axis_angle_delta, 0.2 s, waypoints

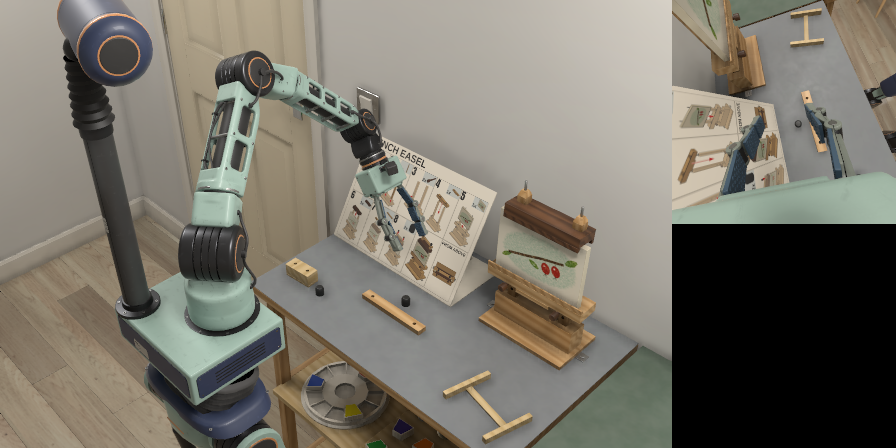R 540 -22 192, 0 -58 -82, -100 1 0, 73. Base. Camera -599 -1084 1350, 53 61 -58, 74 -68 -4

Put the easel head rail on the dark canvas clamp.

position: -2.4 2.7 -3.8; rotation: 0.99 0.14 0.03 0.5
base: -0.1 0.0 0.0
